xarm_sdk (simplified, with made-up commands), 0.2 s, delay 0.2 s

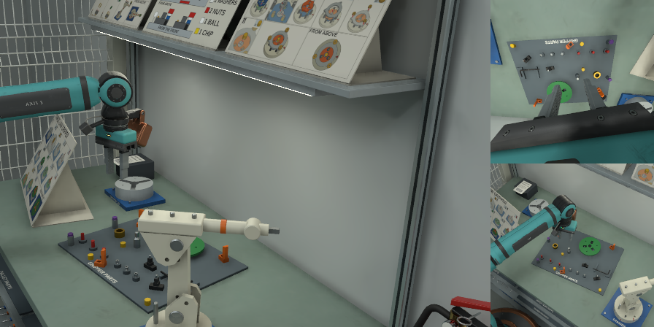R 508 -318 267, -1 0 -100, 0 100 0, 43. Base. Camera -455 -1405 797, 78 54 -33, 58 -81 4
arm.set_servo_cartesian([508.3, -317.9, 267.1, 179.9, -0.3, 179.9])
arm.set_gripper_position(333)
base.move(0.0, 0.0, 0.0)

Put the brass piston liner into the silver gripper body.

arm.set_servo_cartesian([560.1, -261.1, 171.5, 179.8, -0.2, 180.0])
arm.set_gripper_position(335)
base.move(0.1, 0.1, 0.0)
